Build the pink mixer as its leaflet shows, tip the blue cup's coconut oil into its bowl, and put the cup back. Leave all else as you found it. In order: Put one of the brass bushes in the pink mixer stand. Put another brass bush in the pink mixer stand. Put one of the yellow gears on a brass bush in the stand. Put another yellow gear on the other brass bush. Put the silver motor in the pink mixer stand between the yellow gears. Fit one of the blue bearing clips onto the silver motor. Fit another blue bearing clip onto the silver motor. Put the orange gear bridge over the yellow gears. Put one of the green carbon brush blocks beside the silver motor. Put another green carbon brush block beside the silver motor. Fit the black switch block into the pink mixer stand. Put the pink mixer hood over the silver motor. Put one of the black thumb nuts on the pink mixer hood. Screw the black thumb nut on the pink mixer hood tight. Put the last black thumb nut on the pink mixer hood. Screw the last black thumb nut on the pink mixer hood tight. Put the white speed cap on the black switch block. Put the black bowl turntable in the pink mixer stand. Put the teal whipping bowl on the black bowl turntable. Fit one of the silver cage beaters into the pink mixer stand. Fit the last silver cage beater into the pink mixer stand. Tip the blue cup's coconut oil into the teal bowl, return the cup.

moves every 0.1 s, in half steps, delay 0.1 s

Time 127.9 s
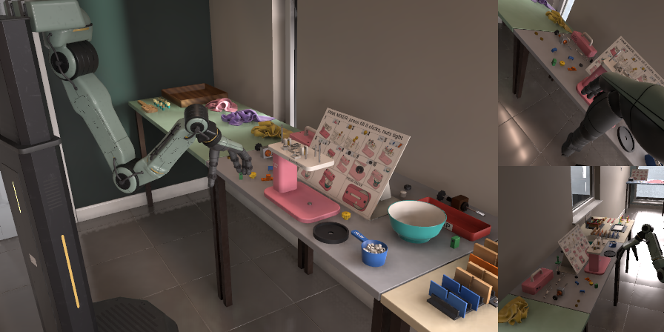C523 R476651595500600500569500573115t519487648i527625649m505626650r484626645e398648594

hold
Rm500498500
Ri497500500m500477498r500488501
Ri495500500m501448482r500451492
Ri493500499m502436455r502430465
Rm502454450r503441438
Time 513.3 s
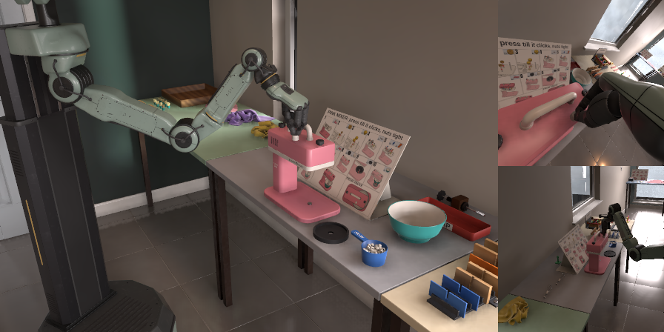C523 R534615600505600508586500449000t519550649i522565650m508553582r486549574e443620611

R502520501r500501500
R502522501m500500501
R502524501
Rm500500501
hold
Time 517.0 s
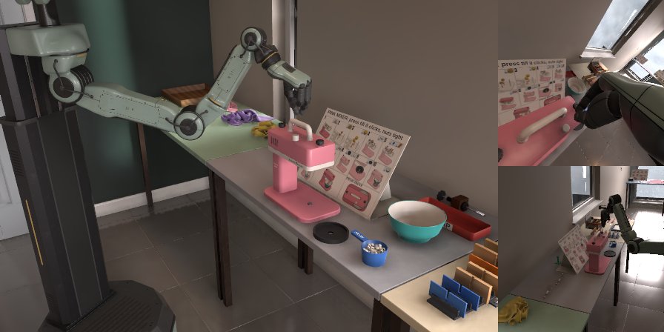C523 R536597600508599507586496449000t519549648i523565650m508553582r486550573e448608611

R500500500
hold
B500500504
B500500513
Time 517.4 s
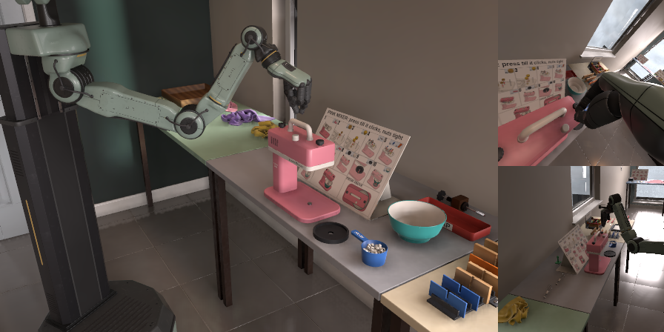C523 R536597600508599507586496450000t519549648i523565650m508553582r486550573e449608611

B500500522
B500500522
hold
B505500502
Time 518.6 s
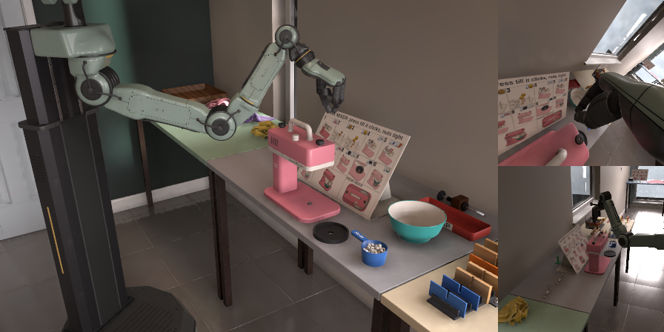C523 R568597596508599507589496454000t519549648i523565650m508553582r486550573e480608602

B554500500
B549500500
B543500500
B535500500
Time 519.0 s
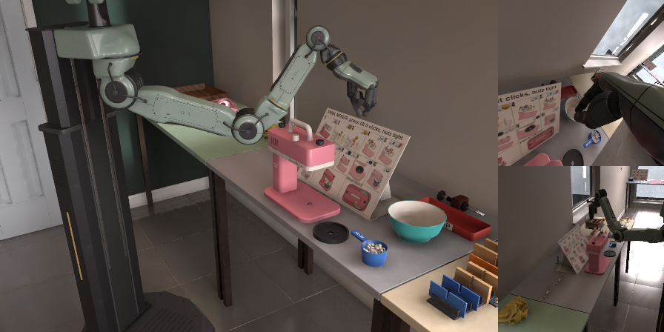C523 R588598586508599507589496454000t519549648i523565650m508553582r486550573e499608592

B525500500
B514500500
B505500498
B500500492
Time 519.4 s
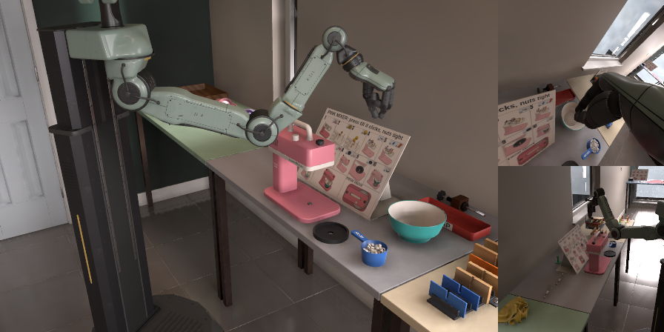C523 R595598582508599507589496454000t519549648i523565650m508553582r486550573e506608588

B499500483
B499500473
R502502494 B500500464
B500500456
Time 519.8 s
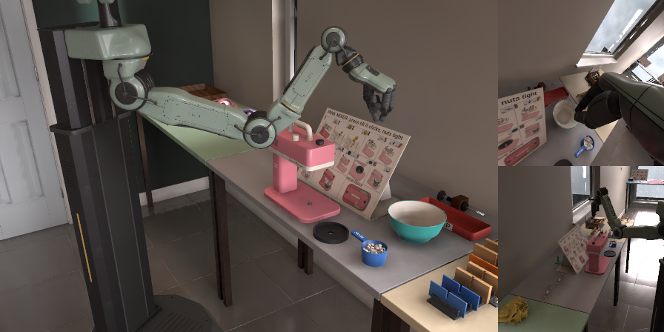C523 R592597563508599506584496446000t519549648i523565650m508553582r486550573e505608580

B500500449
R497498498500502500500 B500500444
B500500440
B500500438
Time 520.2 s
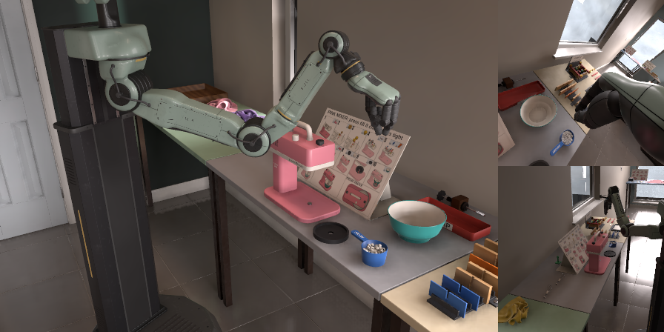C523 R584597532509599505574496433000t519549648i523565650m508553582r486550573e500608561

B500500437
B500500439
B500500442
B500500446
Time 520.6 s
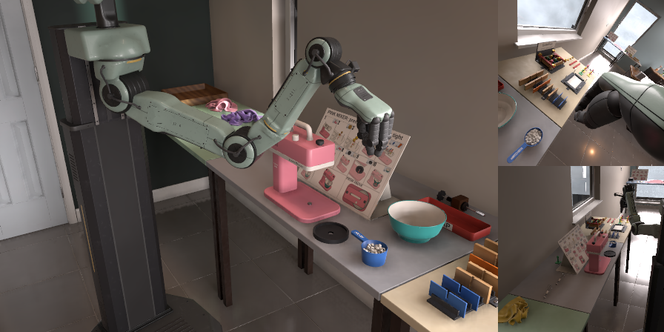C523 R567597497510599503560496420000t519549648i523565650m508553582r486550573e491608541

B500500452
B500500459
R500500503 B500500468
R502500504 B500500478
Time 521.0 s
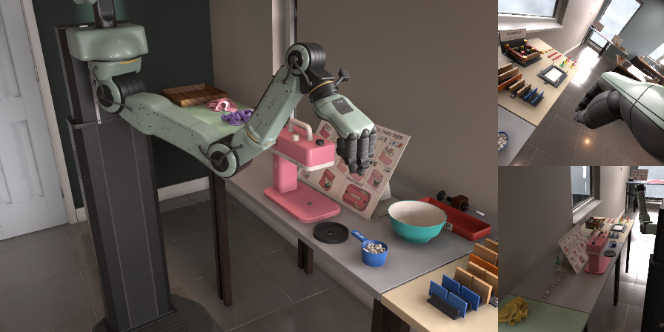C523 R553597475510599502549496413000t519549648i523565650m508553582r486550573e482608528

B500500487
R503500502
hold
hold
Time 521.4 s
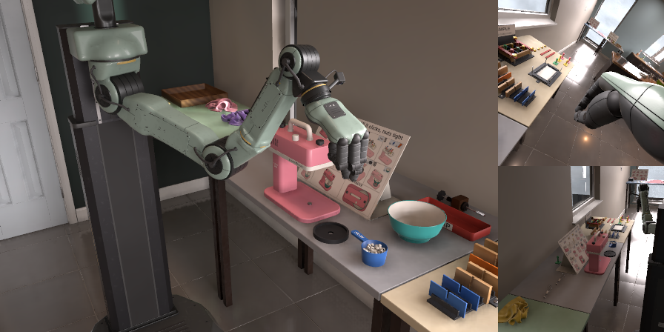C523 R550597472510599501547496412000t519549648i523565650m508553582r486550573e481608527

R500500500500498500500
hold
hold
R507514508501496498500t500499500i499500501
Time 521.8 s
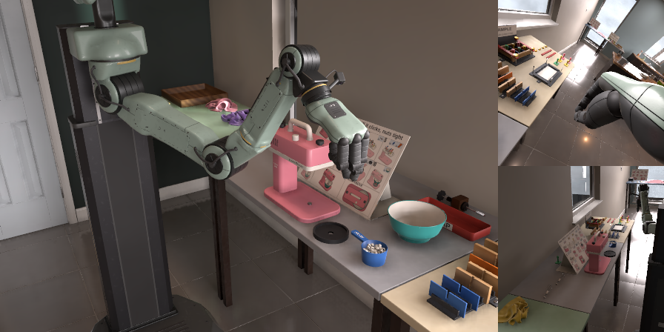C523 R551597472510599501548496412000t519549648i523565650m508553582r486550573e481608527

R512530517503490500500t499478504i497521504m500500503r500499502
R514538524504488498500t500452503i497548501m500500506r500499505
R514538527505488497500t501442498i499551497m500500507r500499506
R512538527505486497500t501458495i499539494m500499504
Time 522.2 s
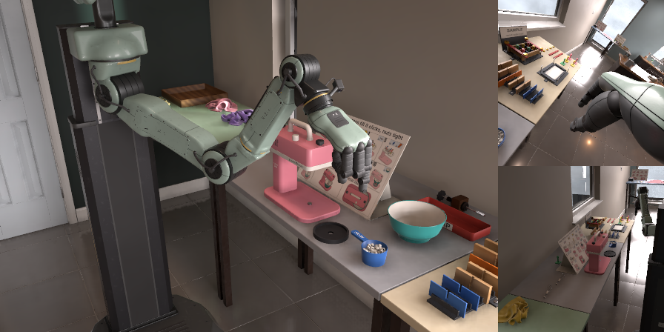C523 R554605477511599505555498417055t519507652i520607653m508553588r486549578e479614528

R509536530505486497500m500500502
R508536532507488495500i500507498
R507534533507488495500
R504534534507486495500
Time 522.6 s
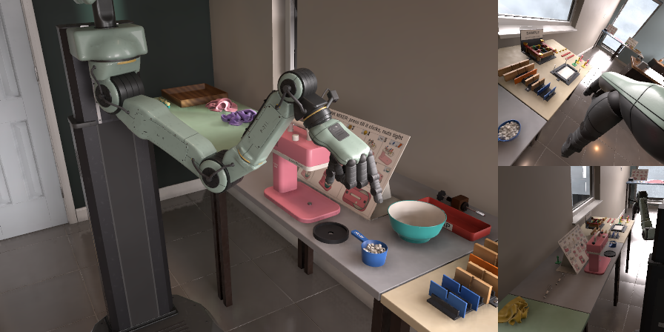C523 R556613484514599510563499423084t519486647i520626648m508552590r486549579e477621531

R504532534507486495500t500501500i500499500
R502532532508488493500
R503532535509488495500
R501532537508488496500
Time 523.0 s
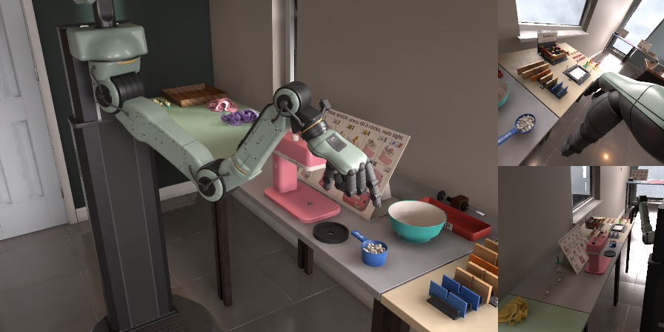C523 R556620492516597517571501429082t519487647i520625648m508552590r486549579e474628533

R501532537508488496500
R503532535508488496500
R501530534508488496500
R500532536509488495500
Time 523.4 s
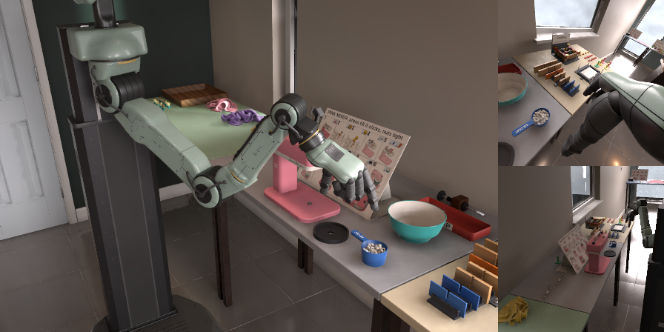C523 R557627501517596524577502436082t519487647i520625648m508552590r486549579e470634536

R500532536509488495500
R501532534508488496500
R501532537508488496500
R501530537508488496500
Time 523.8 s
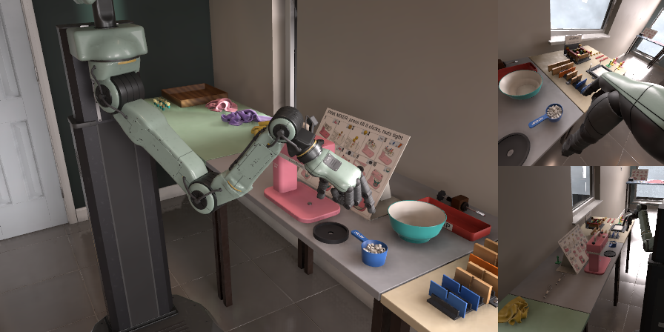C523 R557634509518593531583503444082t519487647i520625648m508552590r486549579e467640539

R500532536510488497500
R500532536511490496500
R500532536509490495500
R500530536508488496500
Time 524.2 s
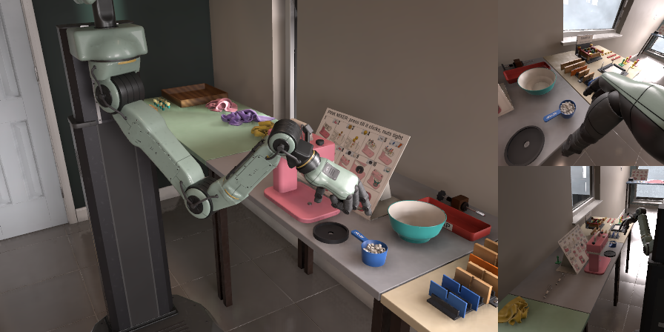C523 R557642519517590540588504453082t519487647i520625648m508552590r486549579e463646542

R500530536508488496500
R501532537508490496500
R500534538509490495500
R499532537508490493500
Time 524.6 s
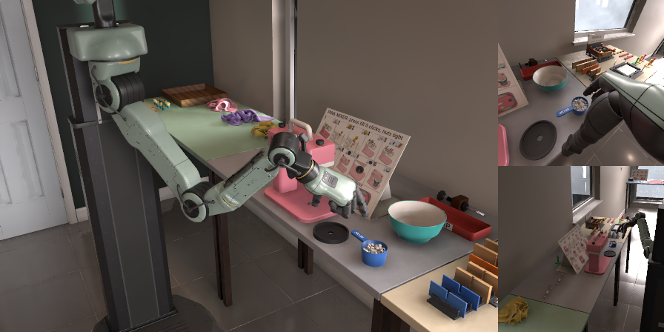C523 R557648527517587546591504459082t519487647i520625648m508552590r486549579e459650545

R500532536507490495500
R500532536508488496500
R500532536508490496500
R500532536508490496500
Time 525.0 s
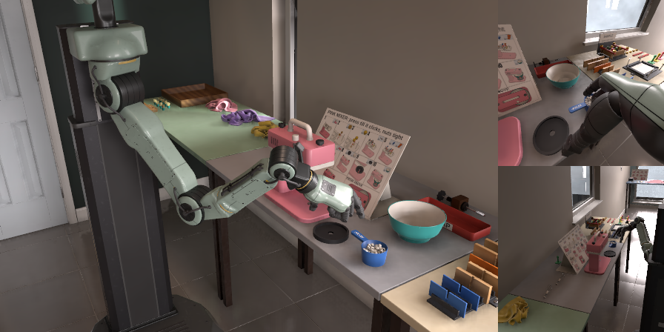C523 R557656536515583553595503468082t519487647i520625648m508552590r486549579e456655549

R500532536508490496500
R500534536508490496500
R498534534508490496500
R499534533507492495500
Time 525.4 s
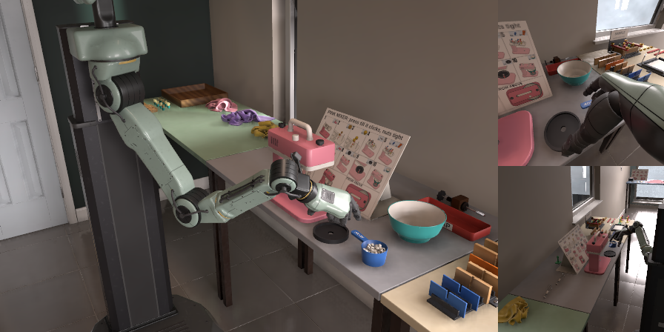C523 R557664544513580559597502476082t519487647i520625648m508552590r486549579e452658552

R499536533507492495500
R499540530507492498500
R500540526505494497500
R501536518
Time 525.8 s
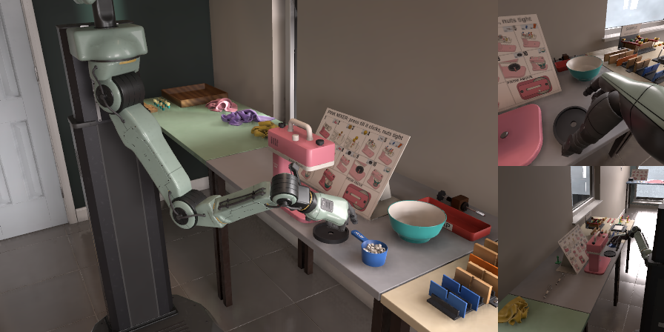C523 R557672551512577563598500481082t519487647i520625648m508552590r486549579e449661555

R500534513
R501518506500500500500
R500506503
R500500500
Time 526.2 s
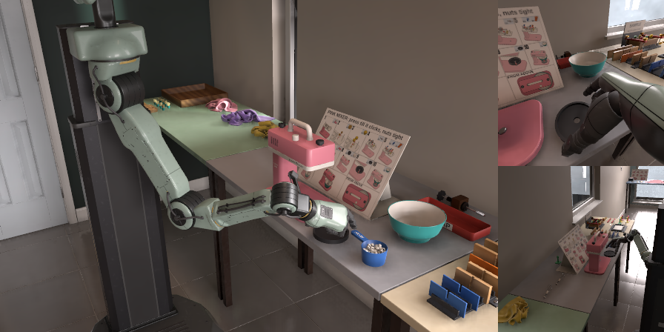C523 R557676552512577563598500481082t519487647i520625648m508552590r486549579e448662556

hold
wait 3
R501500498
hold
hold
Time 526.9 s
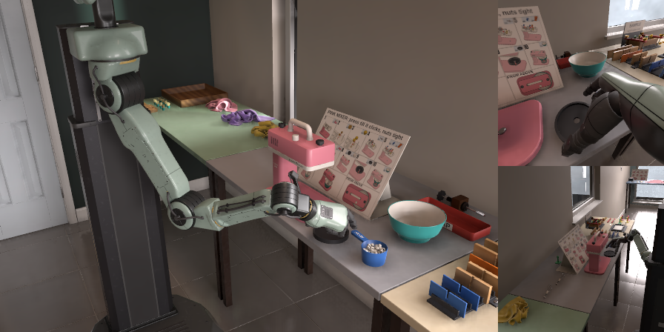C523 R557676552512577563598500481082t519487647i520625648m508552590r486549579e448662556

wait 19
R501514508
R500528516502498501500
R500532513
R499526504
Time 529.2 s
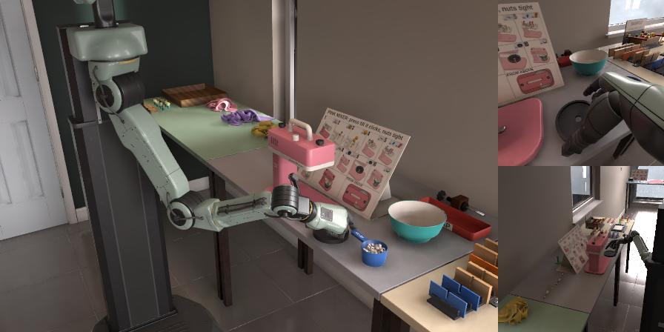C523 R557680554511577563598501482082t519487647i520625648m508552590r486549579e447663557

hold
R498504499
hold
R500500500t500509502i499490502
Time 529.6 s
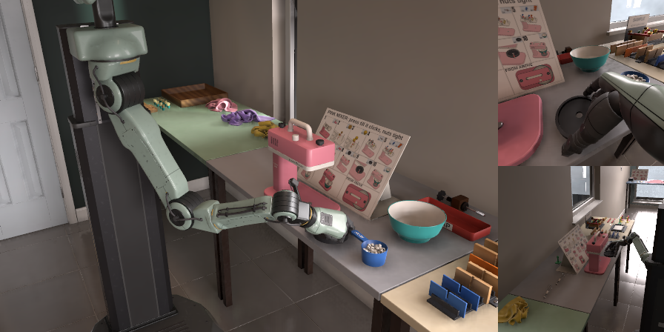C523 R557683554511576563598501482082t519487647i520625648m508552590r486549579e446663558

Rt500510502i499489502
Ri500491501
Rt500504501i500496501
Rt501510502i501491502m500500497r500500498
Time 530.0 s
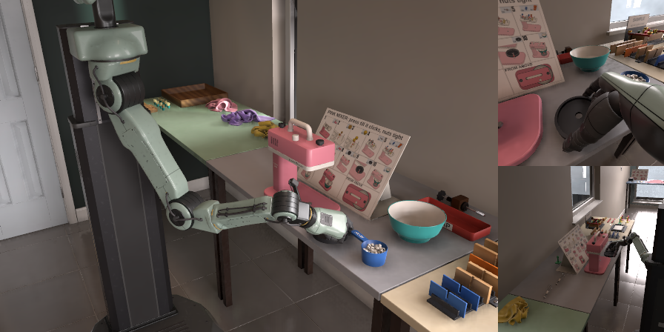C523 R557683554511576563598501482074t519493648i519618649m508552590r486549579e446663558

Rt501516503i501484503m500499496r500500496
Rt500518503i501482503
Rm500500496r500500497
Rm500500496r500500497
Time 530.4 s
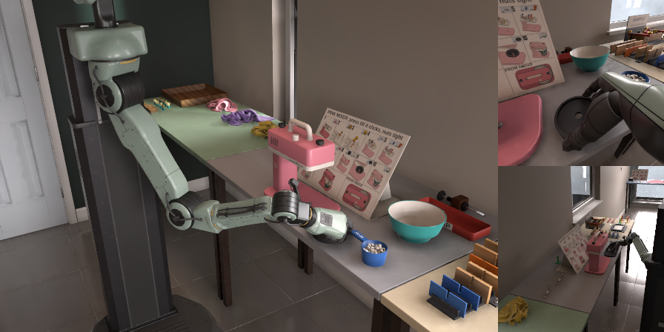C523 R557682554511576563598501482072t520493649i520617650m508552586r486549576e446663558

Rm500500496r500500497
Rm500500496r500501497
R500492500m500500496r500501497
R500480500
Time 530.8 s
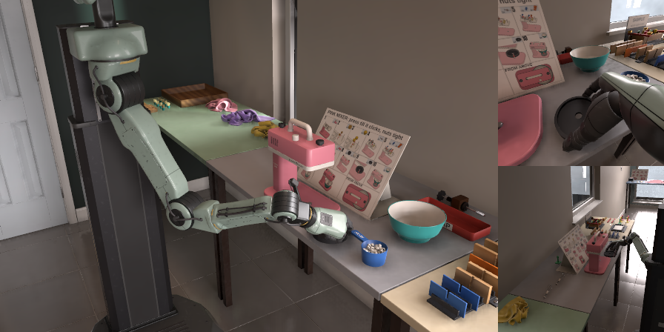C523 R557682554511576563598501482072t519493649i520617650m508552580r486549572e446663558

R500468500m500501497r500501497
R500458500
R498454503501500498500
R491460511503500500500m500501499r500501498
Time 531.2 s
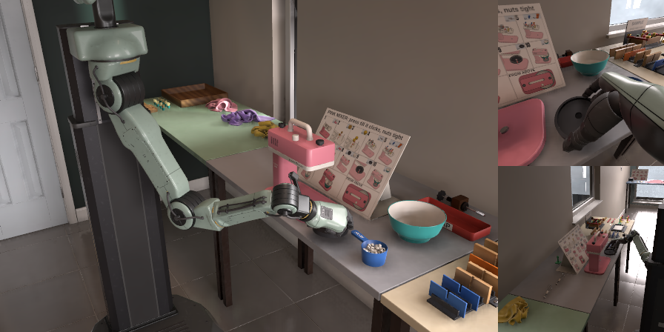C523 R557674554512576563598500482073t519493649i520617650m508553577r486550569e448662557

R484472523504500501500
R474486536506500499500
R465496551508500499500
R460504566510500500500
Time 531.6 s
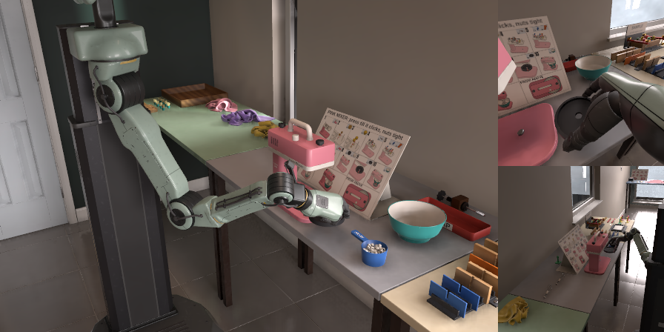C523 R551669562512574567598500481073t519493649i520617650m508554576r486551567e443665561

R461508574507498501500
R471506579502498501500
R482506583494498501500
R494508585492498501500
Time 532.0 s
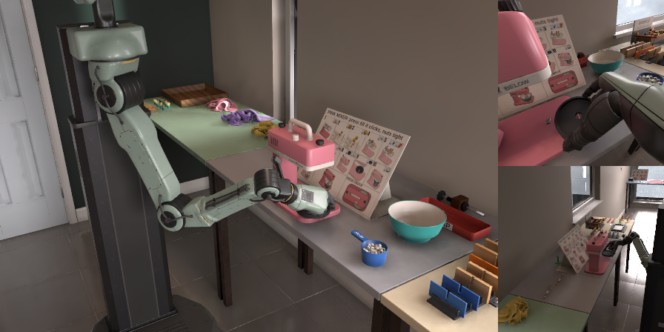C523 R545671577512573568598501481073t519493649i520617650m508554576r486551567e435670569

R502510578493498502500
R506510566
R507510549498500499500
R505506532
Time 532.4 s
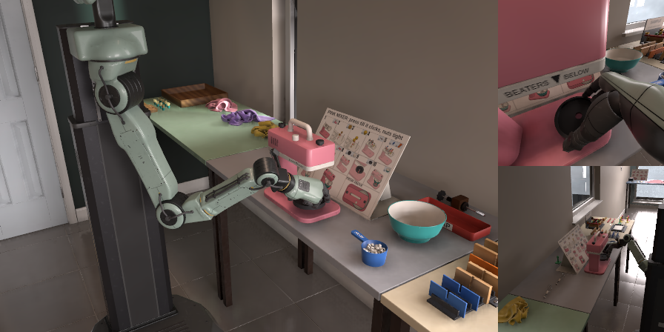C523 R546673593511576564598501482073t519493649i520617650m508554576r486551567e434671575

R502502517
hold
hold
R500500500
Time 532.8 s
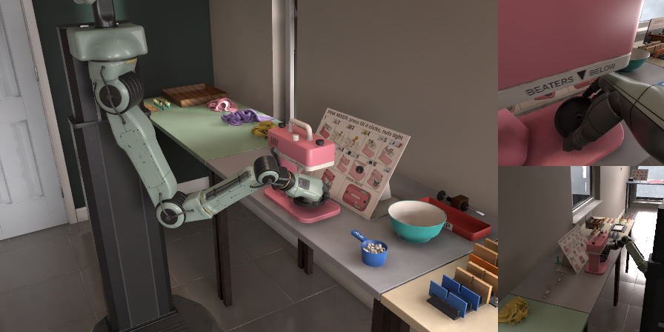C523 R546674597511576564598501482073t519493649i520617650m508554576r486551567e433671575

Rt501518502
hold
hold
R500504500
R503508500500502500500
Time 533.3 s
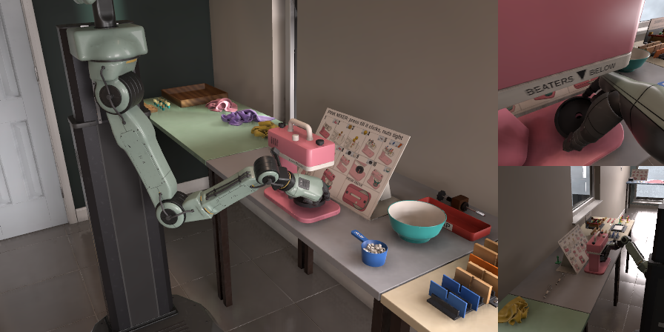C523 R546674597511576564598501482073t519494649i520617650m508554576r486551567e433671575

R503508500
R500510500
R498510499
R500506500
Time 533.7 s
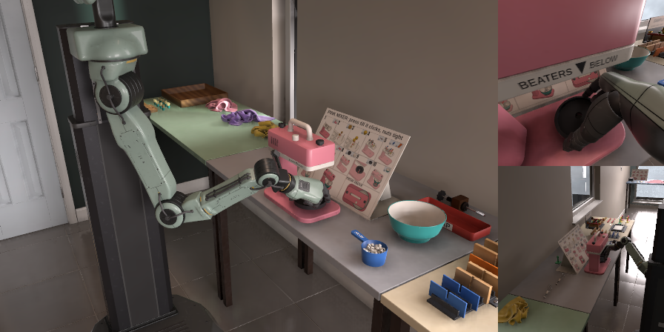C523 R546677597512576564598501481073t519494649i520617650m508554576r486551567e432671576

R500506500
R499508502
hold
hold
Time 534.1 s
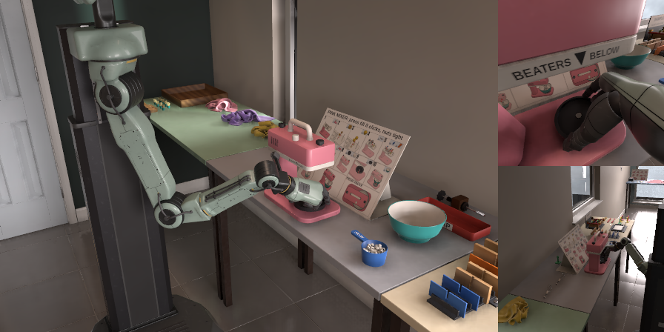C523 R546678597512576564598501481073t519494649i520617650m508554576r486551567e432672576

hold
R501500498t501513502i500487502
Rt500504501i500496501
Rt499500500i500501500
Rt500499500
hold
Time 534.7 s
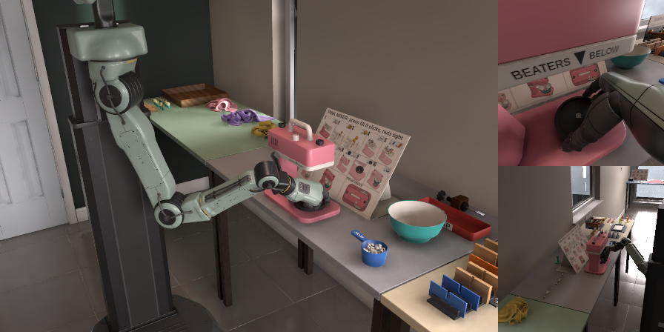C523 R546678597512576564598501481076t519492648i520619650m508554576r486551567e432672576

Rt500499500i500501500
Rt500498500i500502500
Rt500495499i500506498m500499504r500499504
Rt500497499m500499508r500499506
Ri500503499m500498509r500499506
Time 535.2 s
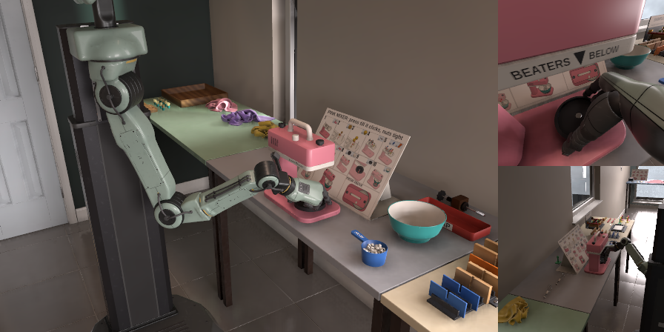C523 R546678597512576564598501481081t519487647i520621650m508553580r486550570e432672576

Rm500500507r500499507
Rm500500505r500499506
Rr500499505
Rm500500502
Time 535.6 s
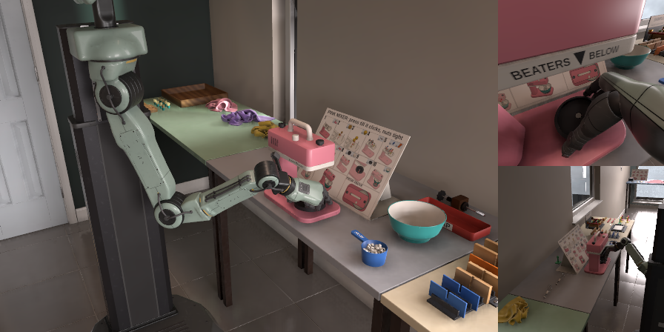C523 R546678597512576564598501481082t519487647i519624649m508552588r486549579e432672576

hold
Rm500500501
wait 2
R494488485
R490476471
R487470464
